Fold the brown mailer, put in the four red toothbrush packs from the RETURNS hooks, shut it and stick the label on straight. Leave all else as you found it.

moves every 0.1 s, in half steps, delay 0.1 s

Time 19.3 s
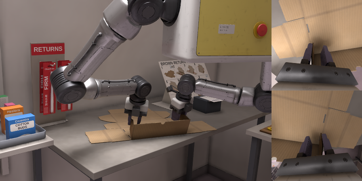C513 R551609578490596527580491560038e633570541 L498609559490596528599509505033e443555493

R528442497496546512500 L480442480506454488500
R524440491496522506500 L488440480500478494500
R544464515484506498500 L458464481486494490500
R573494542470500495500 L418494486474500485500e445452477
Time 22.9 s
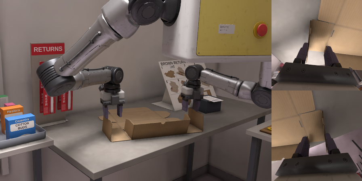C513 R564604593496600500594504533050e634568546 L478604561504600502593496535050e434548489

R482520492 L518520504
R514502504 L486502492
R536482511 L466482485
R539470523 L458470493
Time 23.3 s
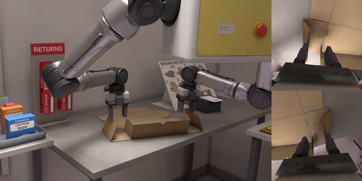C513 R562604592495600499594505534050e630569546 L480604562505600502594495534050e437550491

R505480560 L457480541
R470506599 L458506593
R456540605 L467542611
R464568585 L476570589
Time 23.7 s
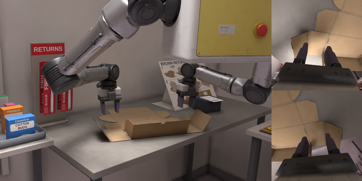C513 R561603607494600497594506534050e627565553 L471603574506600502594494534050e436547495

R481582542 L489582544e543512545
R490574514 L496572516
R496544502 L498542506
hold
